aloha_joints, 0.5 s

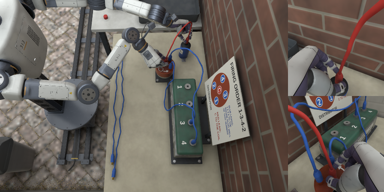R joints 64 -1 -55 67 -1 -96 124, 740 -16 152, 58 22 -78, 35 -94 0, 8, tips 19 31 124, 17 63 125, 6 45 63, -10 43 56, -22 41 51. L joints 79 12 -71 39 42 -48 89, 864 121 148, 40 -47 -79, -76 -65 0, 11, tips 17 -28 124, 16 -63 125, 7 -44 65, -10 -42 57, -22 -41 52. Torso joints 623. Base. Camera 666 -543 1031, -3 36 -93, 100 0 -3
[1.383, 0.203, -1.235, 0.687, 0.742, -0.840, 1.561, 0.11, 0.017, -0.028, 0.124, 0.016, -0.063, 0.125, 0.007, -0.044, 0.065, -0.010, -0.042, 0.057, -0.022, -0.041, 0.052, 1.122, -0.018, -0.955, 1.171, -0.014, -1.675, 2.168, 0.09, 0.019, 0.031, 0.124, 0.017, 0.063, 0.125, 0.006, 0.045, 0.063, -0.010, 0.043, 0.056, -0.022, 0.041, 0.051, 0.623, 0.000, 0.000, 0.000]

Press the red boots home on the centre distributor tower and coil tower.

[1.382, 0.204, -1.235, 0.691, 0.740, -0.842, 1.565, 0.07, 0.015, -0.031, 0.124, 0.015, -0.063, 0.125, 0.006, -0.044, 0.074, -0.010, -0.040, 0.066, -0.021, -0.039, 0.059, 1.120, -0.018, -0.956, 1.171, -0.015, -1.673, 2.169, 0.03, 0.015, 0.033, 0.125, 0.015, 0.059, 0.125, 0.006, 0.043, 0.075, -0.010, 0.041, 0.066, -0.021, 0.039, 0.060, 0.623, 0.000, 0.000, 0.000]
